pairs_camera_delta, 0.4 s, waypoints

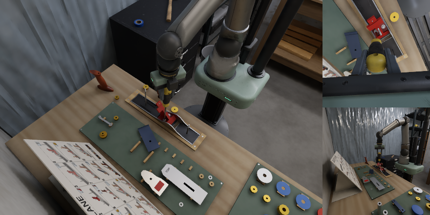R 20 -47 786, -2 57 82, 92 -31 25, 31. Base. Camera 1639, 3 -57 -82

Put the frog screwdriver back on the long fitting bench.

position x=+0 y=-1 z=-2 rotation rx=+0.1 ry=-2.1 rz=-3.1 grip=-9 | base forward=+0 left=+1 turn_left=+0.0
